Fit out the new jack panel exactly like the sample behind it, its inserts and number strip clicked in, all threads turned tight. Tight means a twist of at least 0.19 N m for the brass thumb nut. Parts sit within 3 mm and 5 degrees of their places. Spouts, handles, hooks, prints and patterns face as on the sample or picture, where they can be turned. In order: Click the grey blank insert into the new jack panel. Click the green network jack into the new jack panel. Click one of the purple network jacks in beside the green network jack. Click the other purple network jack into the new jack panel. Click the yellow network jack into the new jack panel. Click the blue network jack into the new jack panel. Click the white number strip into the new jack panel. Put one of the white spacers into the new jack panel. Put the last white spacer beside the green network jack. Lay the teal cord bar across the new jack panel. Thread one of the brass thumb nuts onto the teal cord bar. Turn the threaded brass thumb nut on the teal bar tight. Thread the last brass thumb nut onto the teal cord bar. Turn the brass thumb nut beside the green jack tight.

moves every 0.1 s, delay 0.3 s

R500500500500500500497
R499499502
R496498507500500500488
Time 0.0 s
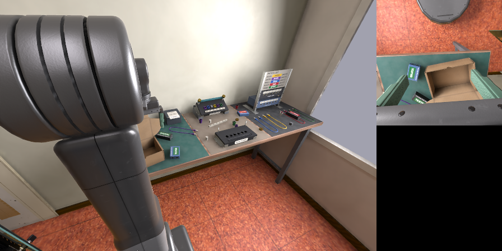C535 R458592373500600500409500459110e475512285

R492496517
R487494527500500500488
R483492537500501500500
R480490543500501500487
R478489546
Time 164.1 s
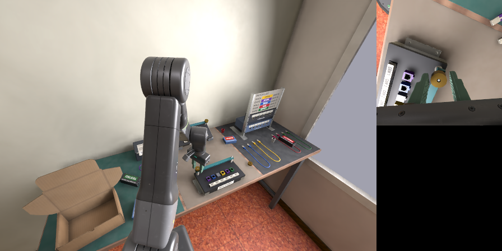C535 R512665383500600500416500555036e487529338

R499500499500447500500
R499500499500447500500
R500499499500446500500
R500499499500446500500
R500499499501446500500
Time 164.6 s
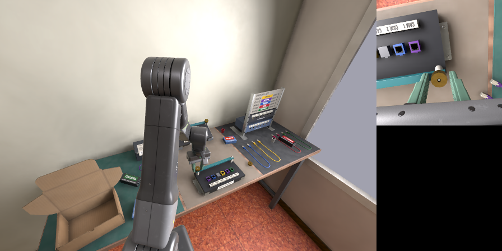C535 R512665383500600500410500457036e487529338

R499499499501446500500
R499499499500446500500
R499500499500446500500
R500500499501446500500
R500499499501446500500
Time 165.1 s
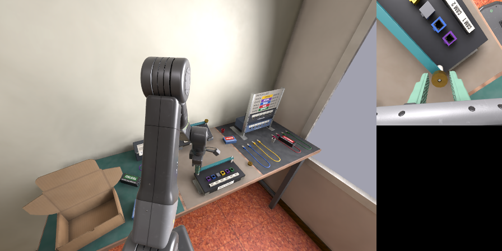C535 R512665383500600500490500400036e487529338

R499499499500446500500
R499499499500450500464
R499499499500469500500
R500499499500489500500
hold
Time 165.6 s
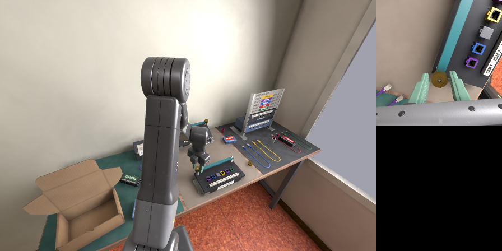C535 R512665383500600500580500440036e487529338

hold
hold
R499499499501504500500
R499500499501523500500
R499500499500543500500
R499500499500552500500
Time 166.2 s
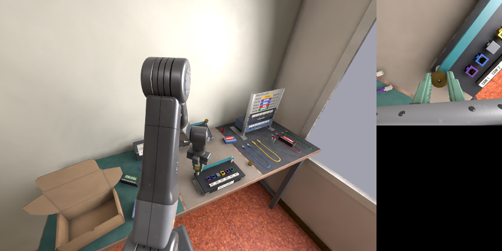C535 R512665383500600500590500456026e487529338

R499500499500554500500
R499500499500554500500
R499500499500554500500
R499500499500554500500
R499500500500554500500
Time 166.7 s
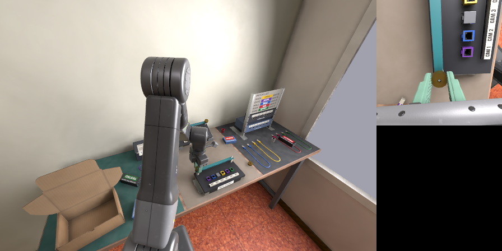C535 R512665383500600500535500406026e487529338

R499500500500554500500
R499500500500554500500
R499500500500554500500
R499500500500554500500
R499500500500554500500
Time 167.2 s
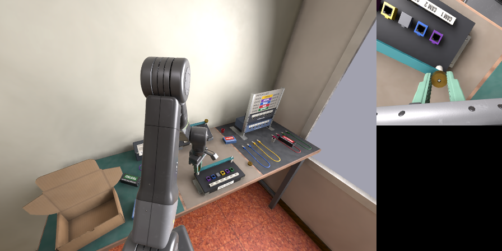C535 R512665383500600500438500421026e487529338

R499500500500554500500
R499500500500554500500
R499500500500554500500
R499500500500554500500
R500500500500554500500
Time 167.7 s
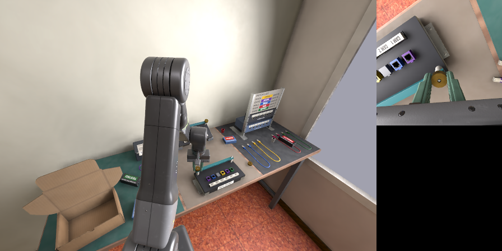C535 R512665383501600500401501513026e487529338

R500500500500554500500
R500500500500554500500
R500500500500554500500
R500500500500554500500
R500500500500554500500
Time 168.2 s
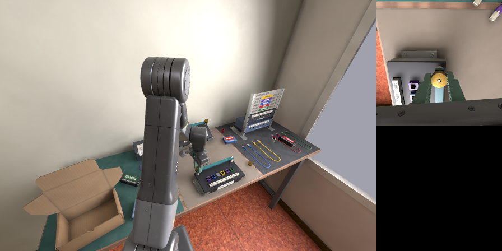C535 R512665383500600500460500591026e487529338

R500500499500554500500
R500500499500554500500
R499500499500554500500
R499500499500554500500
R499500499500550500500
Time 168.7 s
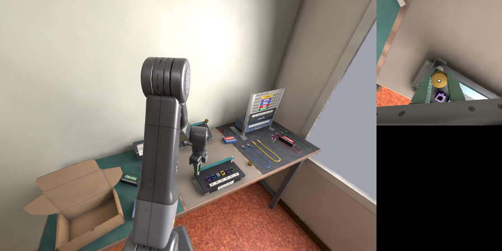C535 R512665383500600500558500582026e487529338

R499500499500531500500
R499499499500511500500
hold
hold
R499499499500500500510
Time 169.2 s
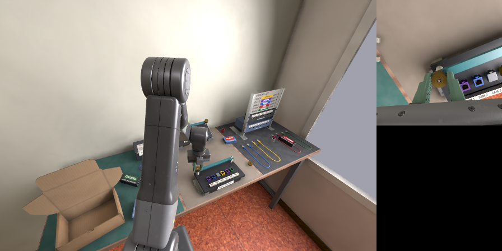C535 R512665383500600500600500508026e487529338

hold
hold
hold
R500500499500496500500
R500500499500477500500
R500499499500457500500
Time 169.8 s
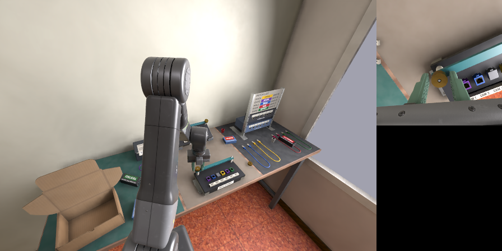C535 R512665383500600500600500506036e487529338

R499499499500448500500
R499499499500446500500
R500499499500446500500
R500499499501446500500
R499500499501446500500
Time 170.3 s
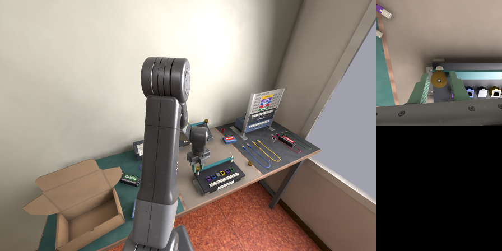C535 R512665383500600500582500557036e487529338

R499500499500446500500
R500499499499446500500
R500499499500446500500
R499499499500446500500
R499499499500446500500
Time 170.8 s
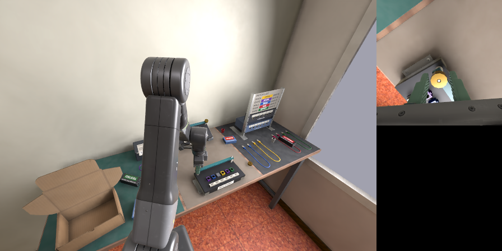C535 R512665383500600500493500600036e487529338

R500500499500446500500
R500500499500446500500
R499499499500446500500
R499499499500446500500
R500499499500447500500
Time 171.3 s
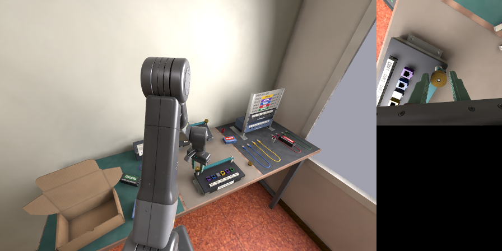C535 R512665383500600500411500546036e487529338

R500499499500447500500
R499499499500446500500
R499500499500446500500
R499500499500446500500
R500499499500446500500
